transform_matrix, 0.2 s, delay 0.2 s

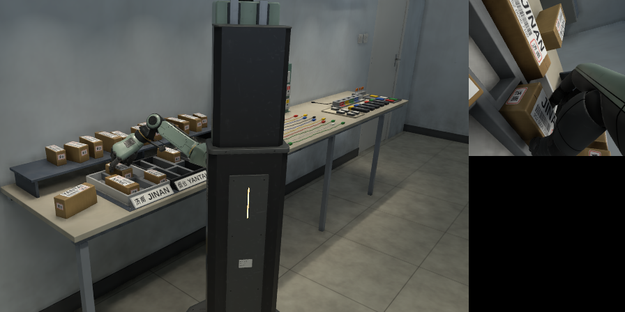R 361 474 -8, 42 38 -82, -66 75 1, 34, tips 19 19 149, 19 91 150, 8 54 76, -13 51 67. Base. Camera -1389 237 666, 93 -14 -34, -14 -99 3
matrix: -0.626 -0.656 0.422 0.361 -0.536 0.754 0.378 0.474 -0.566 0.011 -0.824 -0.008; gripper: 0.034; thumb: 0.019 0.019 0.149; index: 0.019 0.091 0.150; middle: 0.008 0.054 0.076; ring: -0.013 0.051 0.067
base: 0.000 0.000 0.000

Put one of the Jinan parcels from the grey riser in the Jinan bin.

matrix: -0.626 -0.656 0.421 0.360 -0.536 0.754 0.379 0.474 -0.566 0.011 -0.824 -0.002; gripper: 0.036; thumb: 0.020 0.018 0.149; index: 0.019 0.092 0.150
